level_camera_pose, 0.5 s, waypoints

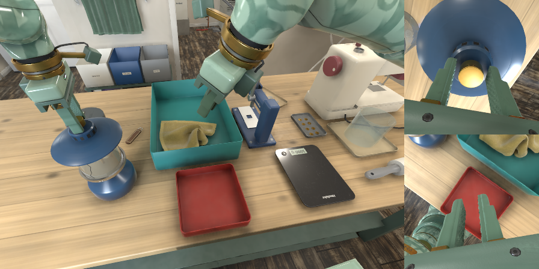R 11 219 287, -33 92 21, 54 0 84, 18. L -284 287 321, 0 100 0, 34 0 -94, 38. Base. Head -14 46. Camera 553, 0 72 70, 100 0 0
R503555322467592521554500584018 L429572330500600500534500406038 B500500500 E500500

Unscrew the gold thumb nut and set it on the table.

R502555322 L429572330500600500433500426038
